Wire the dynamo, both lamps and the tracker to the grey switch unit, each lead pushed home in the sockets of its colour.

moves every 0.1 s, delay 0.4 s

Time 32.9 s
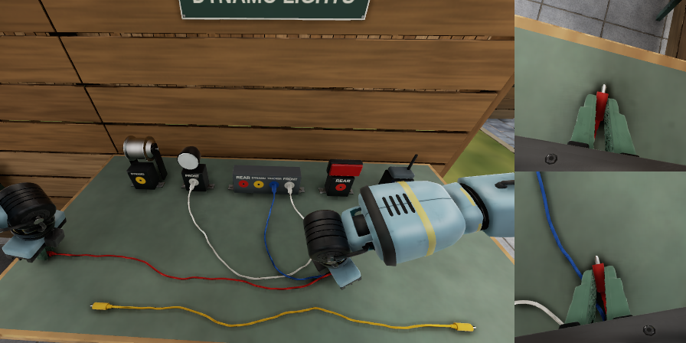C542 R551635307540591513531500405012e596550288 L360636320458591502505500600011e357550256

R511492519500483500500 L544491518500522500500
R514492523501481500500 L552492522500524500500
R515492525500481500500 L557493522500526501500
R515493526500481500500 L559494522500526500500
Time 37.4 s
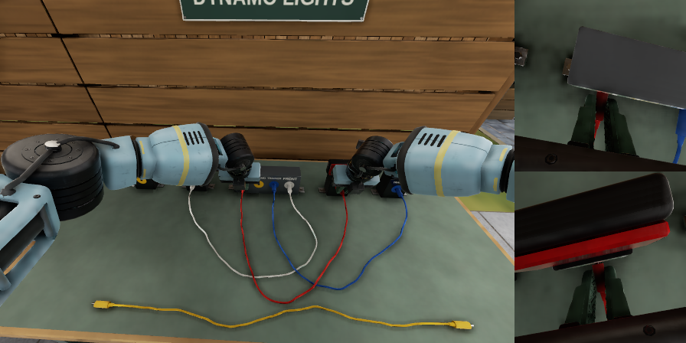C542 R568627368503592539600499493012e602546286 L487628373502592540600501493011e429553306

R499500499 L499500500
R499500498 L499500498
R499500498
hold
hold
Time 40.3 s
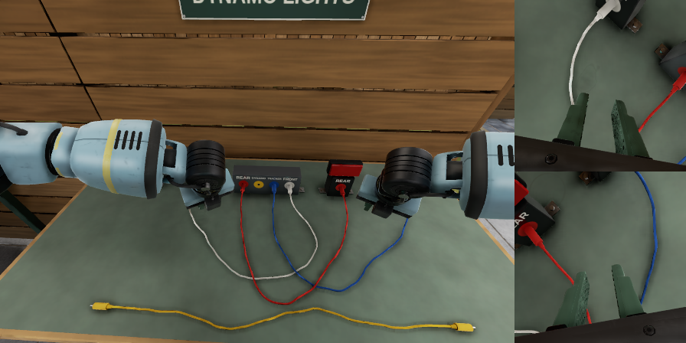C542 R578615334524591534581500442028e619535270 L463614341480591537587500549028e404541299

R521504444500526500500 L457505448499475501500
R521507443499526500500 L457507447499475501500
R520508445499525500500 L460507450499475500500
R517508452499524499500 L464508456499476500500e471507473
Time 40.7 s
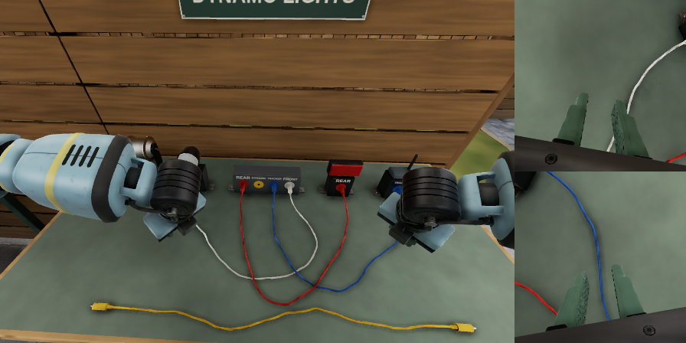C542 R585615314535591523554500416028e625536262 L447614322467591527562499578028e392540294

R516511463499521499500 L469511465499480500500
R516517475499514500500 L474518477499487500500
R516521484500507500500e508516481 L479523486499493500500
R512520492500503500500e505515487 L486521494500496500500
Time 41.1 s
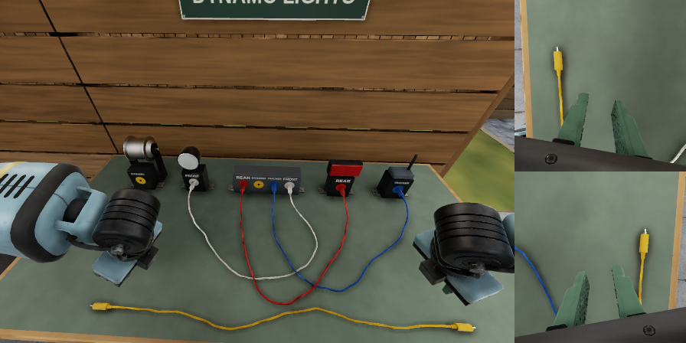C542 R593617290541591508519500402028e634540250 L429617300460591513530500596028e377544283

R508514498500502500500e502510494 L492514499
Re501506497 L497507501500499501500
hold
L500499501500500500500
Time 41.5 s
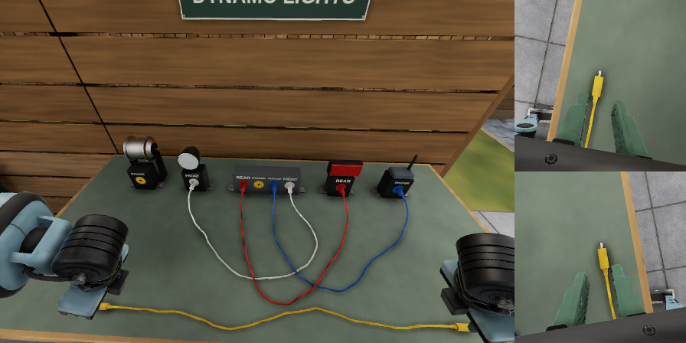C542 R600624277542591499497500400028e638546241 L417624289458591503509501600028e368548273

hold
R500501500 L500500500
R500502500 L500502500
R501505500 L498505501
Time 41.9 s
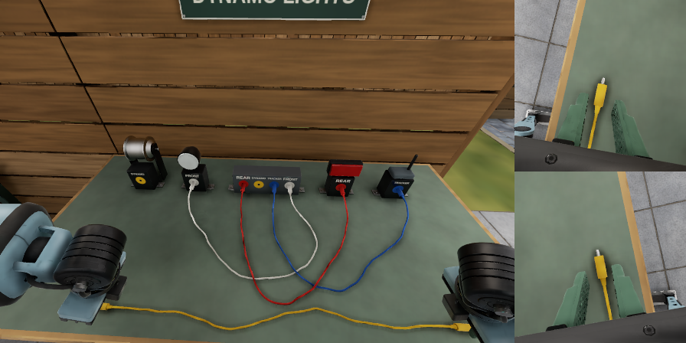C542 R602627277542591498496500400028e639549239 L415628289457590502507501600028e368550273

R503510500500501500500 L496509501
R504515500 L494515501501500500500
R504517500 L494518501
R503514500 L496515501
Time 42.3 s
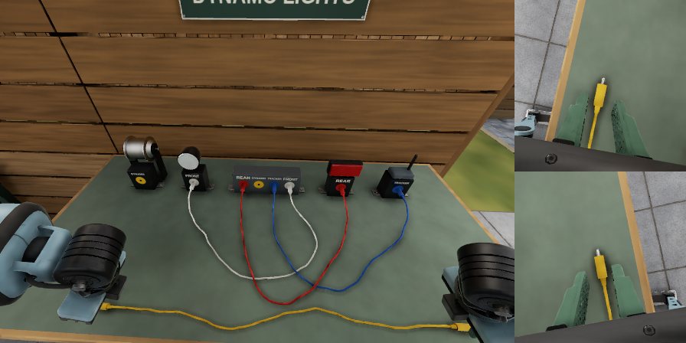C542 R602628277542591498496500400028e639549239 L415628289458591502507501600028e367550272

R502509500 L498511501
R501506500 L500506501
Re500504499 L500503500
R500501500
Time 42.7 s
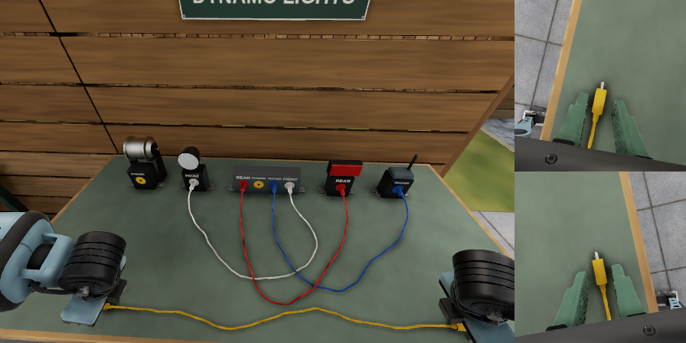C542 R603633277542591498495500400028e639551240 L413633289458591503507500600028e367552272

hold
hold
R500501500500500500472 L500501500500500500472
hold
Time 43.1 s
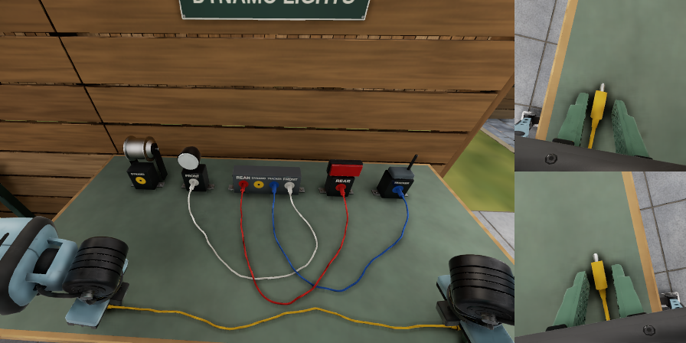C542 R604636277542591498495500400028e638552240 L412637289458591503507500600028e367554272

hold
hold
hold
hold
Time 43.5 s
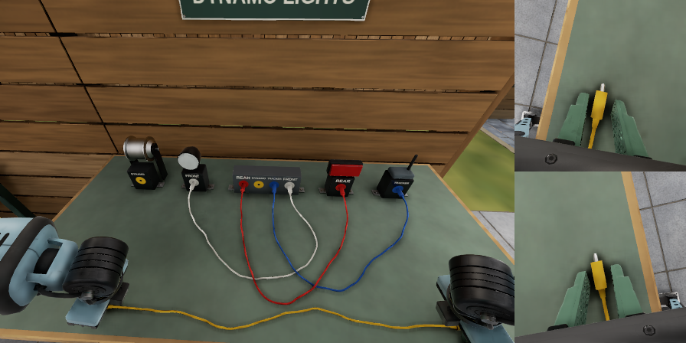C542 R604636276542591497495499400019e638553240 L412637289458591503507500600021e367554272

R499495501 L501494501
R496488502 L503487502
R489478505 L504477504
R482473509500499500500 L504472507500501500500e499485500
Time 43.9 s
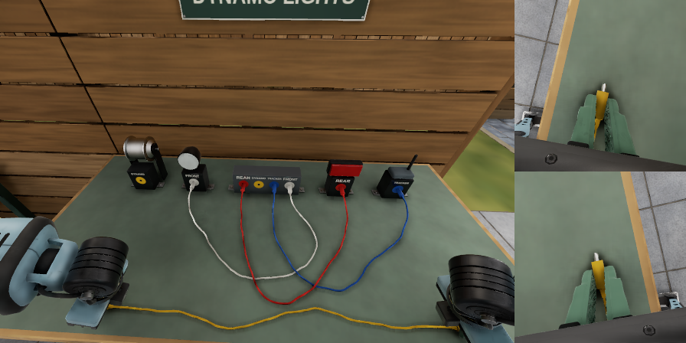C542 R604636277542591497495500400012e638553240 L412637289458591503507500600012e367554272

R477478516500492499500 L499477515500509500500e498487497
R473487523499483499500 L494487523500517500500e496490494
R465492532499478500500 L489493531500522500500
R458493539500476501500 L487493538500525500500
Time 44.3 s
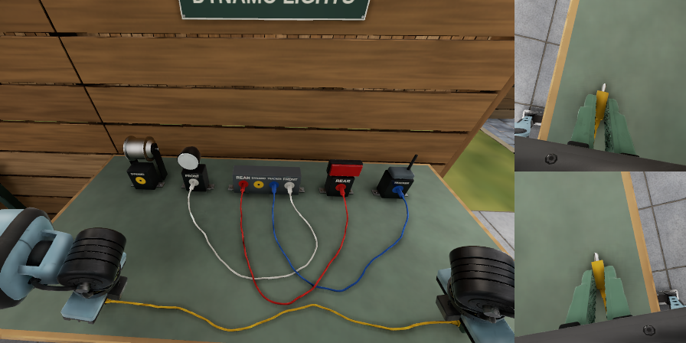C542 R601629278542591498495500400012e638552241 L413629291458591503507499600012e367552272

R453493542501475500500 L486493541500526500500
R452493543501474500500 L486494541501526501500
R453494543500474500500e466492537 L486495541501526501500
R453495542500474501500e466492532 L487496541501526500500
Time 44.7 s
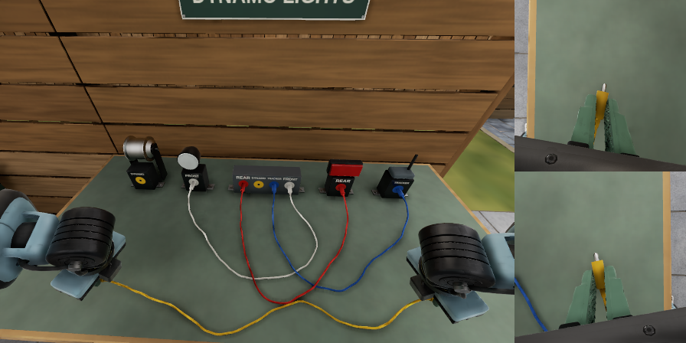C542 R588623290542591508520499402012e632549253 L411624301460591514532500595012e365547269

R452496542500475501500e466494529 L487496541501526500500
R452497543500476500500 L486497541500525500500
R452498543501477500500 L486498541500524500500e500497499
R452499542501478501500 L487498541501522500500e502495503
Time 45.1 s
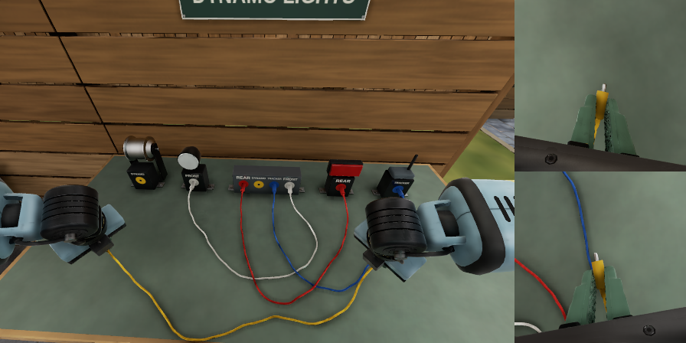C542 R568621309536590523555499417012e619546272 L405621319468591528565500576012e362545264

R452499542501478501500 L487499540501522500500
R452501542500478500500 L487501540500522501500
R451500543501479500500 L487499540501522501500
R452502541500480501500 L488501539501521500500
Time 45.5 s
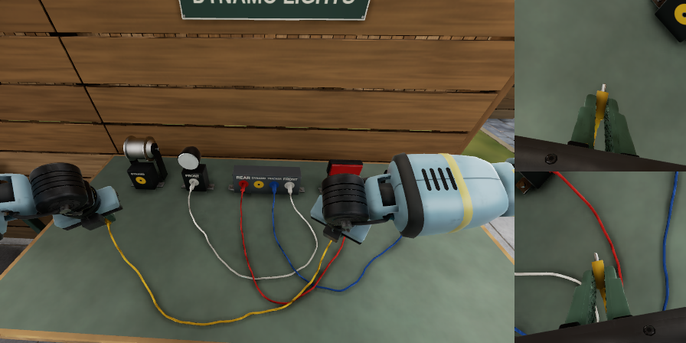C542 R547620328526591534581499441012e604545284 L399621338480591538588499548012e361545263

R457502537500481501500 L488502536500520500500
R463501532501483500500 L490501531500518500500
R474502523501488500500 L493500522501512501500
R484501514500493501500 L496500513501507501500
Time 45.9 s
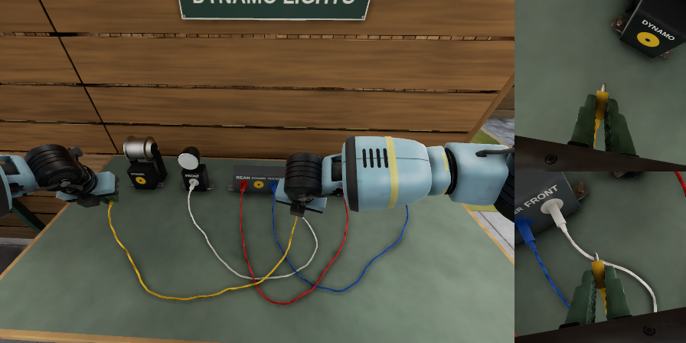C542 R526620346514591540595499470012e587546292 L394621355493590542598500517012e363544266

R494501506500497501500 L499500505500504500500
R500500502 L500500501
hold
hold
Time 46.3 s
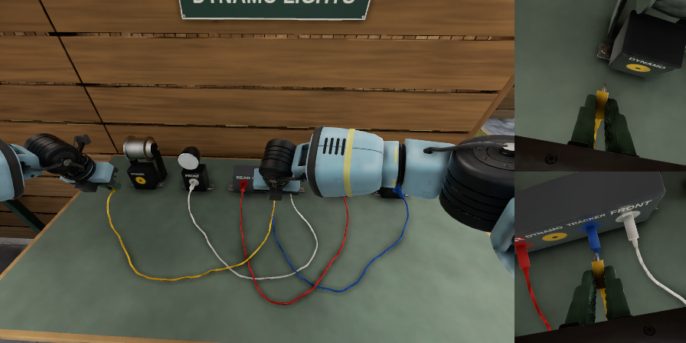C542 R512621358504591542600499491012e573549295 L390621366502590543600500496012e368545272

R496503501 L504503500
R490506503 L510506501
R483510505499499500500 L517510502499500501500e508498509
R480511506 L520512503e511499513
